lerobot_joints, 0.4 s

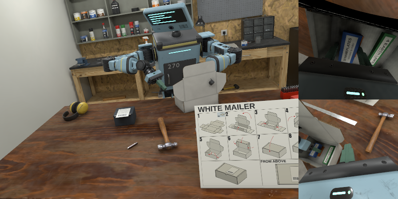R joints 117 63 -95 115 -108 40 -154, 572 -212 178, 64 47 -61, 59 -81 -1, 0. L joints 103 18 -88 87 -97 89 -103, 507 46 30, 0 0 -100, 13 -99 0, 57. Torso joints 453. Base. Camera 1860 -388 633, -93 5 -37, 12 98 -15
{"right_j1.pos": 116.9, "right_j2.pos": 62.8, "right_j3.pos": -94.6, "right_j4.pos": 115.3, "right_j5.pos": -107.7, "right_j6.pos": 39.7, "right_j7.pos": -153.5, "right_grip.pos": 0, "left_j1.pos": 103.3, "left_j2.pos": 17.5, "left_j3.pos": -88.3, "left_j4.pos": 87.0, "left_j5.pos": -97.0, "left_j6.pos": 89.0, "left_j7.pos": -102.9, "left_grip.pos": 52, "t1.pos": 452.8, "forward.pos": 0.0, "left.pos": 0.0, "turn_left.pos": 0.0}

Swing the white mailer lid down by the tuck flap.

{"right_j1.pos": 116.1, "right_j2.pos": 63.6, "right_j3.pos": -94.4, "right_j4.pos": 114.8, "right_j5.pos": -106.7, "right_j6.pos": 36.9, "right_j7.pos": -155.8, "right_grip.pos": 0, "left_j1.pos": 108.6, "left_j2.pos": 18.0, "left_j3.pos": -84.9, "left_j4.pos": 88.7, "left_j5.pos": -92.8, "left_j6.pos": 93.9, "left_j7.pos": -101.7, "left_grip.pos": 52, "t1.pos": 453.1, "forward.pos": 0.0, "left.pos": 0.0, "turn_left.pos": 0.0}
